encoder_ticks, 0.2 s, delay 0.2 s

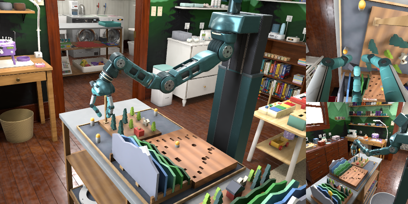R joints 10 58 66 -3 -87 -167, 681 -93 131, -1 11 -99, -93 37 5, 29, tips 0 -23 152, 19 11 153, -20 11 153. Torso joints 543. Base. Camera 1149 875 645, -56 -74 -39, -81 58 6
2159,2711,2795,2015,1062,153,29,0,-23,152,19,11,153,-20,11,153,543,0,0,2048

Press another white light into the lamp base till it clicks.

2255,2797,2540,2010,1231,228,29,0,-23,152,19,11,153,-20,12,153,543,0,0,2048
